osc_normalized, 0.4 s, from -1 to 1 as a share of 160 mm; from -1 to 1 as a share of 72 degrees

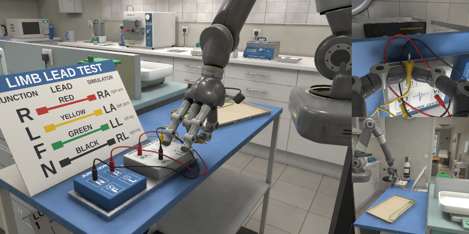R 412 137 86, 13 30 -95, 39 86 32, 5, tips 0 -17 157, 30 98 175, 0 11 160, -30 94 176. Base. Camera 298 857 409, 22 -92 -33, -97 -24 1

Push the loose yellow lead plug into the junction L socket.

[0.280, 0.452, -0.067, 0.002, -0.004, 0.010, 1.00, 0.000, 0.000, 0.000, 0.000, 0.000, 0.000, 0.000, 0.000, 0.000, 0.000, 0.000, 0.000, 0.000, 0.000, 0.000]
